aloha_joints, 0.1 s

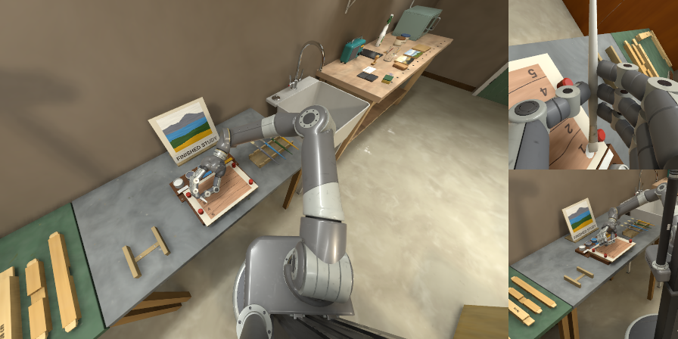R joints 8 68 56 93 -17 88 -99, 346 397 128, -83 40 -38, 8 76 65, 5, tips 0 -15 175, 30 11 177, 0 14 178, -30 15 178. Torso joints 769. Base. Camera 12 158 778, 58 1 -81, 2 -100 0
[0.148, 1.182, 0.969, 1.619, -0.295, 1.530, -1.732, 0.03, 0.000, -0.015, 0.175, 0.030, 0.011, 0.177, 0.000, 0.014, 0.178, -0.030, 0.015, 0.178, 0.769, 0.000, 0.000, 0.000]

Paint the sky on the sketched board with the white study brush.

[0.191, 1.189, 0.950, 1.568, -0.363, 1.637, -1.790, 0.00, 0.000, 0.023, 0.151, 0.030, -0.009, 0.167, 0.000, -0.009, 0.166, -0.030, -0.011, 0.166, 0.769, 0.000, 0.000, 0.000]
